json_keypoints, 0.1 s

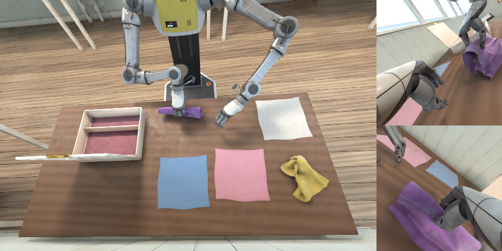R 587 -6 61, -1 0 -100, 100 -9 -1, 0, tips 17 43 133, 24 57 135, 7 57 135, -11 64 131. L 670 211 67, 27 -33 -91, -58 69 -42, 37, tips 14 -24 134, 25 -77 135, 7 -77 135, -11 -78 132. Base. Camera 1143 103 999, -44 -7 -89, 1 100 -9
{"right": {"points": [588.0, -5.7, 181.3, 576.9, -5.4, 61.4, 596.8, -7.2, 61.3], "thumb": [17.3, 42.5, 132.9], "index": [24.2, 57.5, 135.2], "middle": [6.7, 57.3, 134.7], "ring": [-11.1, 63.9, 130.6]}, "left": {"points": [637.5, 250.0, 175.7, 653.5, 230.6, 54.9, 686.7, 191.1, 79.1], "thumb": [14.2, -24.2, 134.4], "index": [24.9, -77.2, 135.2], "middle": [6.6, -77.5, 135.4], "ring": [-11.4, -77.9, 131.7]}, "base": [0.0, 0.0, 0.000]}

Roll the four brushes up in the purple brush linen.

{"right": {"points": [587.9, -6.3, 186.9, 576.9, -6.0, 67.0, 596.8, -7.8, 66.8], "thumb": [18.3, 60.1, 125.9], "index": [22.3, 45.9, 130.4], "middle": [6.3, 52.4, 132.0], "ring": [-11.0, 62.3, 130.0]}, "left": {"points": [637.5, 250.0, 175.8, 653.4, 230.5, 55.0, 686.6, 191.1, 79.2], "thumb": [14.2, -24.7, 134.5], "middle": [6.6, -76.7, 135.4], "ring": [-11.4, -77.4, 131.7]}}
